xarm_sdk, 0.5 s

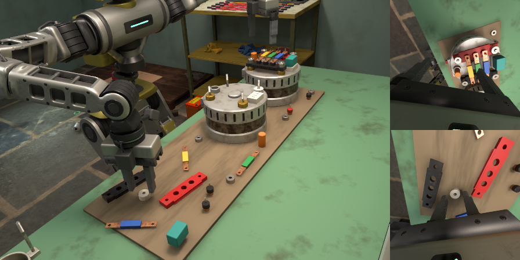R 430 -362 884, 0 1 -100, 91 40 1, 37. L 390 270 1032, 0 0 -100, 88 -48 0, 110. Base. Camera 890 -689 1338, -56 64 -52, 79 61 -10
right.set_servo_cartesian([429.9, -362.2, 884.1, 179.7, -0.2, 113.8])
right.set_gripper_position(287)
left.set_servo_cartesian([390.3, 270.0, 1032.0, 179.9, 0.1, 61.1])
left.set_gripper_position(850)
base.move(0.0, 0.0, 0.0)

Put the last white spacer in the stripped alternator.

right.set_servo_cartesian([430.0, -361.2, 870.5, 179.7, -0.1, 113.5])
left.set_servo_cartesian([390.2, 270.0, 1032.0, 179.9, 0.1, 61.0])
